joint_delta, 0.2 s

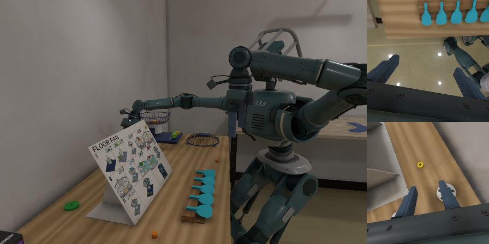R joints 91 40 -93 49 -65 61 136, 682 -308 136, 41 41 -82, 71 -70 1, 44. L joints 150 56 -123 105 -56 101 -2, 379 291 330, 0 -1 -100, -71 -71 0, 110. Torso joints 298. Base. Camera 743 864 507, -30 -92 -23, -95 31 0

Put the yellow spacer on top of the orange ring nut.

R500501500500500500500500 L500500500501500500501500 B520533490
